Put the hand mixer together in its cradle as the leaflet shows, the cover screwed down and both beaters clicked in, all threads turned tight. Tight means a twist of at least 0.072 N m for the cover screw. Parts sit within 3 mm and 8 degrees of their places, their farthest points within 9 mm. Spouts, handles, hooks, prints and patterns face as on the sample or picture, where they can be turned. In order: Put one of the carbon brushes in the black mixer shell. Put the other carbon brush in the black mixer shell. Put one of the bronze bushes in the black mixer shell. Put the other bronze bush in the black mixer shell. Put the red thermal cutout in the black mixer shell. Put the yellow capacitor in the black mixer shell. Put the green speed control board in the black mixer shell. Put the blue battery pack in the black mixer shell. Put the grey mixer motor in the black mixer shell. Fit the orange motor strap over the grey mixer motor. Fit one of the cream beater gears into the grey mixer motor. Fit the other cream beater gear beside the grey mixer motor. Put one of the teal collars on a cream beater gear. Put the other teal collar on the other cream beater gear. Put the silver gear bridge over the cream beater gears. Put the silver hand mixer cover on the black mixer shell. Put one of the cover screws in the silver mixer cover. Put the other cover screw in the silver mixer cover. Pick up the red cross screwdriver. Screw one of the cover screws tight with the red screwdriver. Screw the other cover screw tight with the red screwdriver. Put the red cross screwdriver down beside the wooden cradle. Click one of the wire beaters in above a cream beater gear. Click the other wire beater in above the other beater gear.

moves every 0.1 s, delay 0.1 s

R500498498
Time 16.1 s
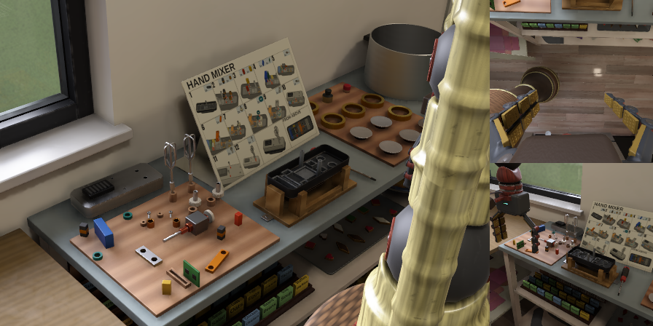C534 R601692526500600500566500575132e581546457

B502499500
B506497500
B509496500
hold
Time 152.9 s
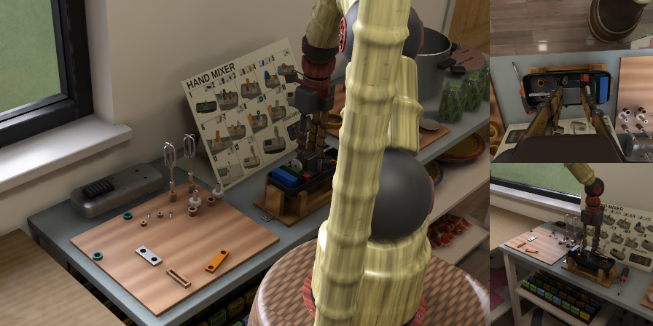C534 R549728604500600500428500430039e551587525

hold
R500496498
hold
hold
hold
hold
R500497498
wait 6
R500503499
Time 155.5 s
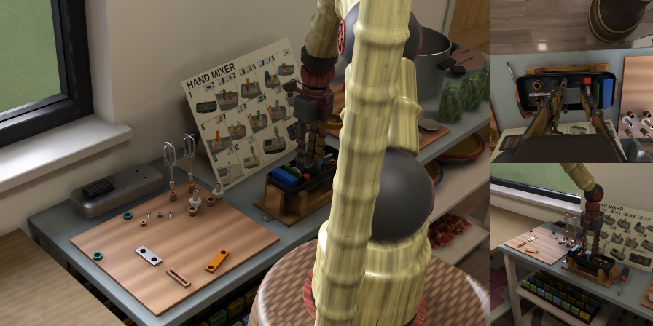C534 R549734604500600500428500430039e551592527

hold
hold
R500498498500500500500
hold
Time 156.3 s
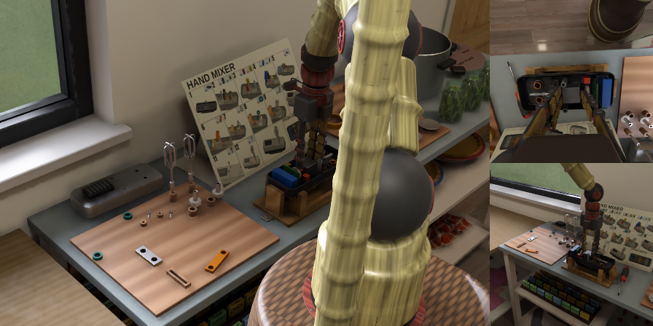C534 R549731604500600500429500430043e551589526

R491476486500490500500
R486484481500486500500
R483494478500484500500
R482500477500483500500
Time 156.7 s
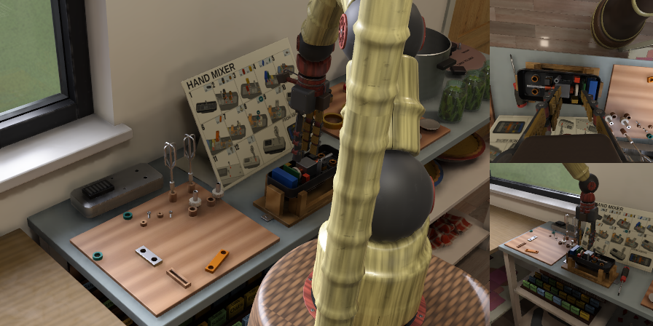C534 R543725597500600501443500418043e548582521

R483500478500482500500
R483500477500482500500
R483500476499483500500
R483499477499483500500
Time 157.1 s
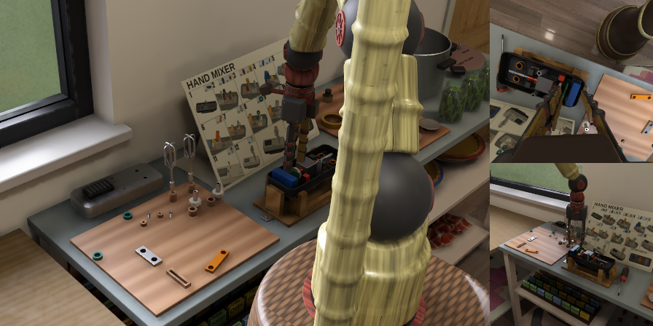C534 R536726587500600500467501406043e544577517

R483500477500483501500
R483501477500483501500
R483501477500482500500
R483502477500482500500
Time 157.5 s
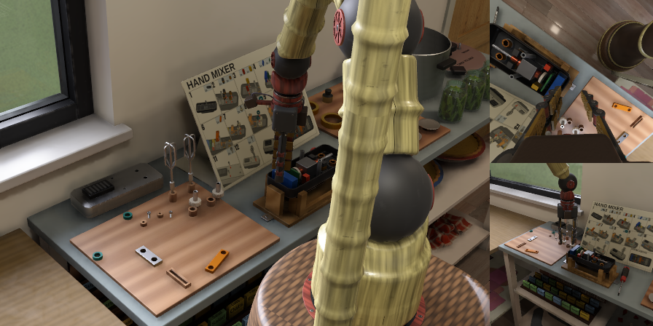C534 R529727578500600501493501400043e540574513

R482503477500483500500
R483502478500483500500
R483502477499483500500
R483503477499483500500
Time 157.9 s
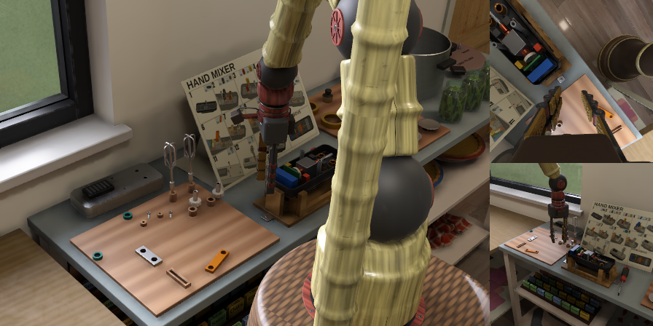C534 R522729568500600500519500402043e535573510

R482503477500482501500
R483504477500483501500
R483504477500483500500
R483505477500483500500
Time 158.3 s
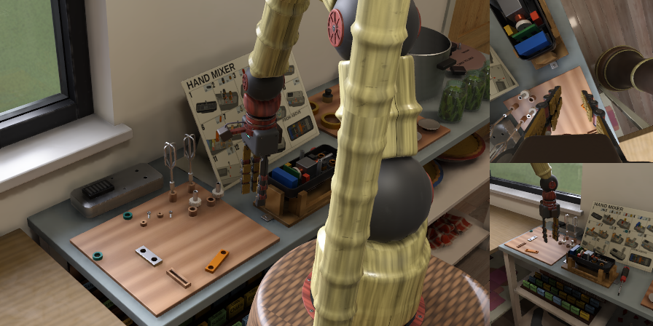C534 R514731559500600500544500410043e530572507

R482505477500482500500
R483505477500482500500
R483505477500483500500
R483505477500483501500
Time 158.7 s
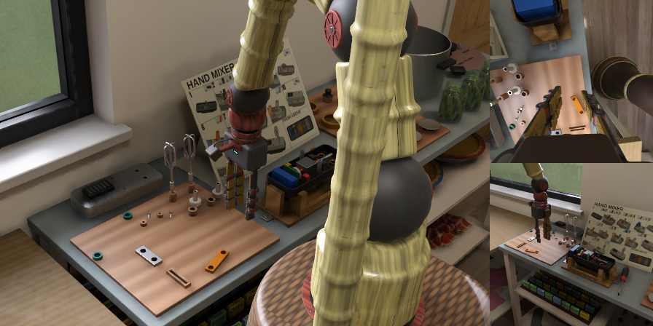C534 R508733550500600501563500423043e526571504

R483506477499483501500
R483506478500483500500
R484506478500483500500
R486508480500485500500
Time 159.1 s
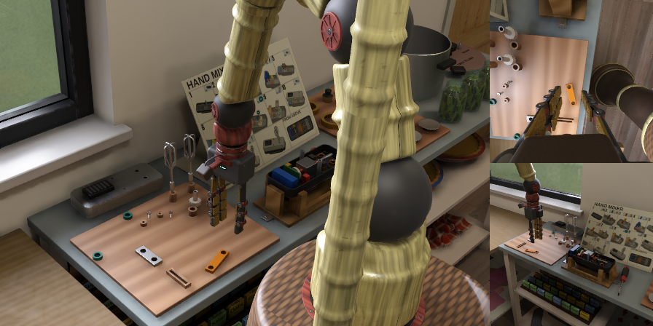C534 R499737540500600500583500444043e519572501

R488510484500489501500
R493512490500493501500
R498512496
R500507499
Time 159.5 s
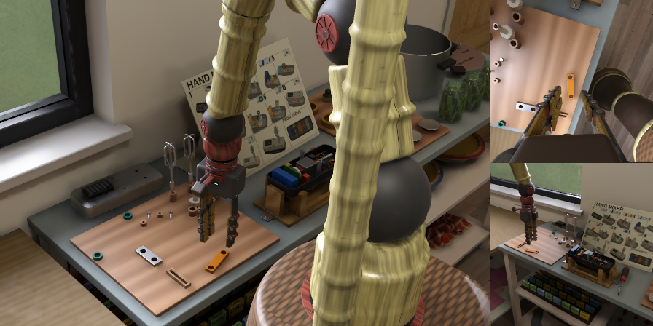C534 R496743535500600500589500454043e515576501

R500501499500500500500
Re496501508
hold
hold
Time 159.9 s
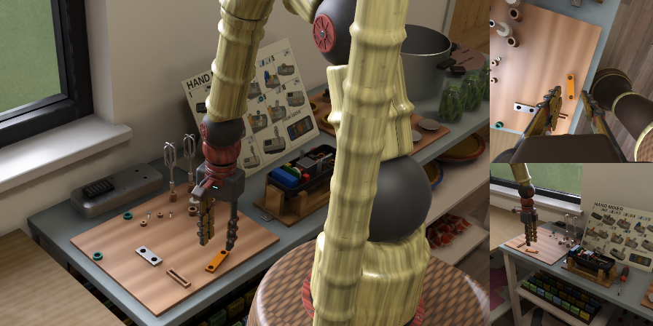C534 R496743535500600500589500454043e515576502

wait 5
R501499500
hold
hold
hold
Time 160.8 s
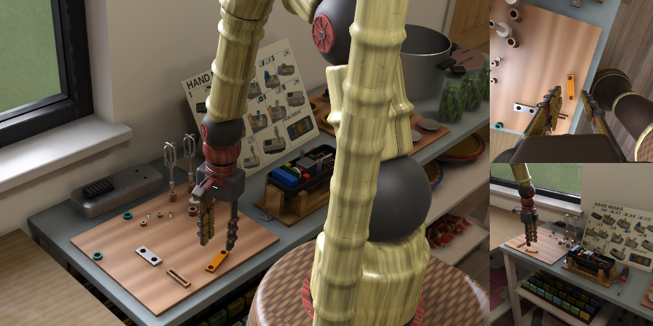C534 R496743535500600500589500454043e515576502

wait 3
R500504499500500500493
R500510499
R500517499
R499520500
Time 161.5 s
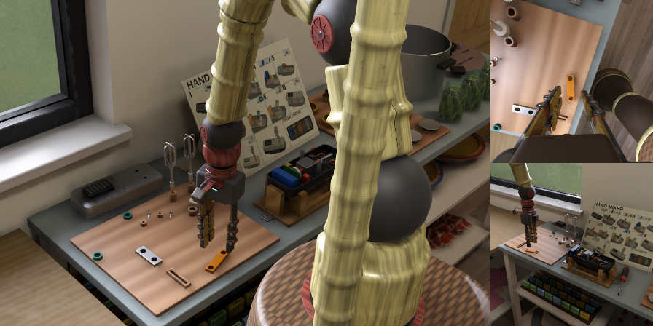C534 R496747536500600500589500454041e514580504

R500519499
R500515500
R500511499
R500508499
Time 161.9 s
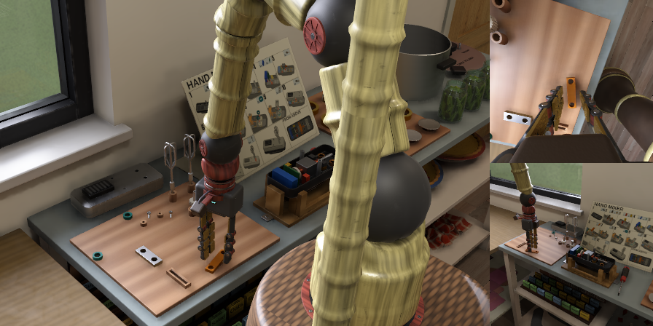C534 R496755536500600500589500454036e512587508

R500503499
hold
R501499499
hold
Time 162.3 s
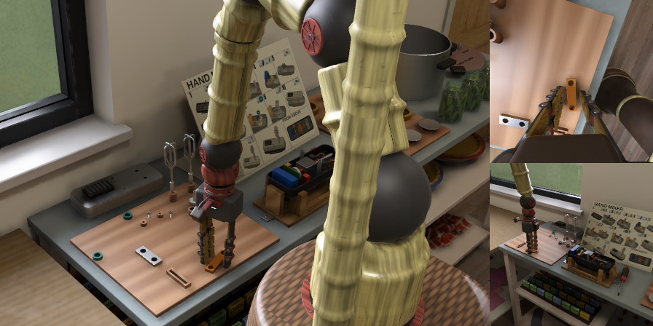C534 R496757536500600500589500454036e512588508

R500499499500500500476
hold
hold
hold
hold
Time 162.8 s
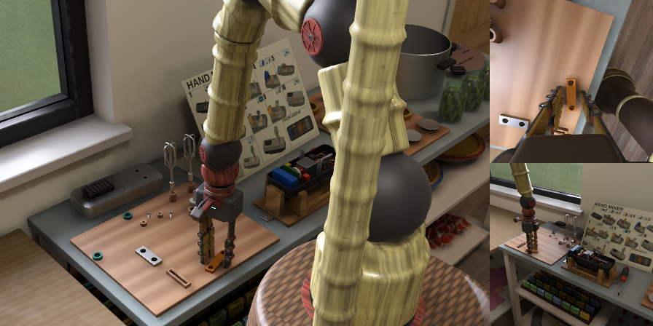C534 R496757536500600500589500454032e512588508

hold
hold
hold
hold
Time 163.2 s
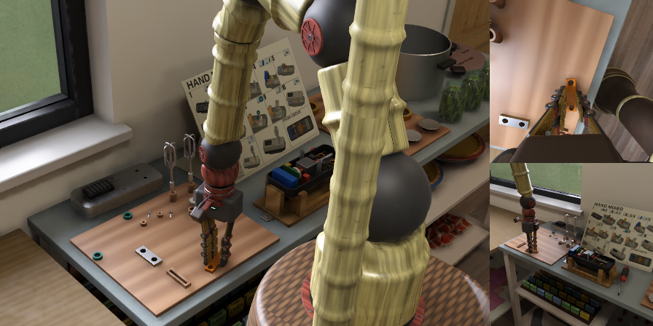C534 R496757536500600500589500454019e512588508

R501498499500500500490
hold
hold
hold
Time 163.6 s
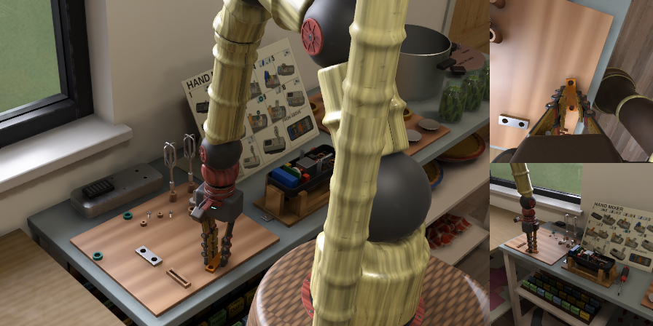C534 R496757536500600500589500454019e512588508

hold
hold
R501491501500499500500
R504484504500497500500
